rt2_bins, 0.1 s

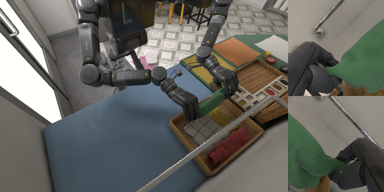R 673 -66 141, 69 0 -72, 71 19 68, 0, tips 16 39 124, 21 53 126, 3 54 125, -13 47 122, -28 49 109. L 673 134 141, 69 0 -72, -71 19 -68, 0, tips 16 -41 123, 21 -56 125, 4 -55 124, -13 -51 122, -28 -53 109. Base. Camera 793 -368 663, -50 29 -82, 52 85 -2

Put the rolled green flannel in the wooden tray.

0 138 128 127 128 125 128 255 128 128 128 128 128 128 128 128 128 128 128 128 128 128 128 138 128 126 127 126 128 254 128 128 128 128 128 128 128 128 128 128 128 128 128 128 128 128 128 128
